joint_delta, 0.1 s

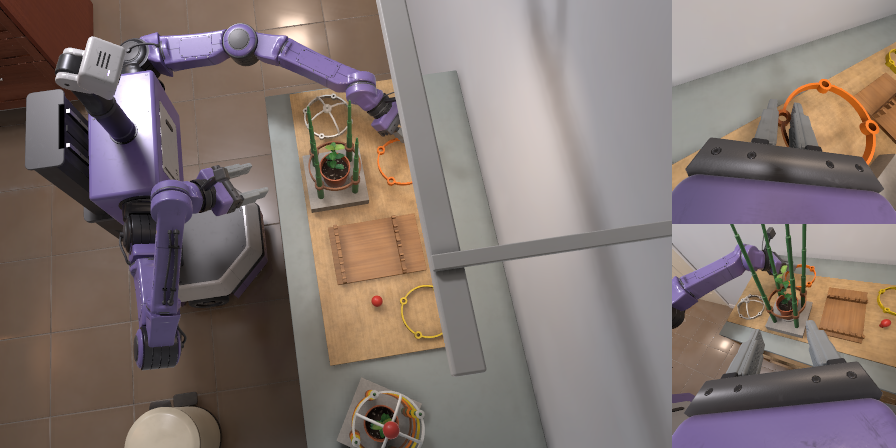R joints 154 81 89 134 83 96 8, 359 -205 309, 73 36 -59, 44 -90 0, 60. L joints 98 3 75 40 104 36 -18, 780 -55 80, 64 -54 -55, -65 -76 0, 20. Torso joints 613. Base. Camera 498 -697 1477, 2 30 -95, 99 -14 -2

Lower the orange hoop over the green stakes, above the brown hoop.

L554580535561522578421480 B500500500
